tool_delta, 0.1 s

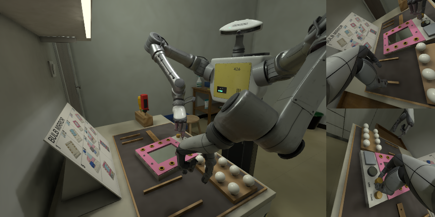R 86 361 703, 0 100 0, -8 0 -100, 7, tips 16 35 134, 17 66 135, 7 49 68, -11 47 60. L 76 306 348, 0 100 0, 82 0 -57, 27, tips 14 -20 134, 16 -81 135, 7 -47 81, -11 -43 71. Base. Camera 426, -1 29 96, 100 5 0

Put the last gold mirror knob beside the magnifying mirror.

R500500504500500500493t503517494i503483494m500499500r500499500 L500500500500500500499t500500500i500499500m499500500r500500501 B500500500
